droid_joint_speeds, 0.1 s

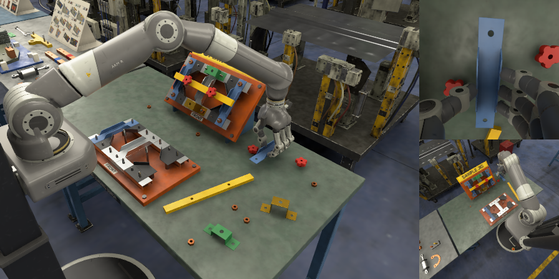R joints 12 63 -23 61 3 68 39, 717 -289 60, 1 -3 -100, -3 -100 3, 30, tips 0 -30 175, 30 24 178, 0 23 178, -30 23 178. Torso joints 839. Base. Camera -128 -809 812, 57 56 -60, 71 -71 1

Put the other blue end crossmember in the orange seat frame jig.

[-0.19, -0.67, -0.05, 1.15, 0.16, -0.55, 0.11, 0.90, 0.000, 0.000, 0.000, 0.000, 0.000, 0.000, 0.000, 0.000, 0.000, 0.000, 0.000, 0.000, 0.000, 0.000, 0.000, 0.00]
